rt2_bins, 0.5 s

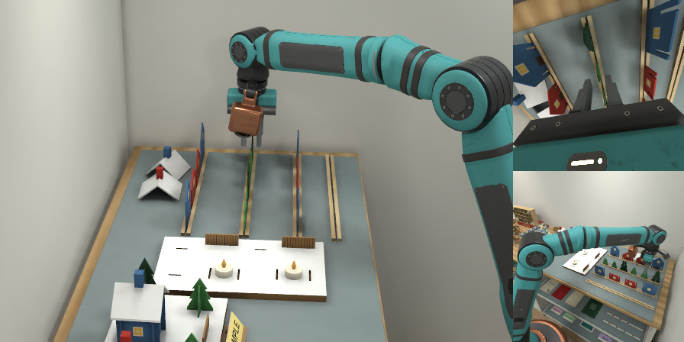R 514 -665 93, 0 0 -100, -97 26 0, 24. Base. Camera 916 1109 893, -21 -88 -44, -98 22 2

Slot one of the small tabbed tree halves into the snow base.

0 129 128 102 128 128 128 200 128 128 128
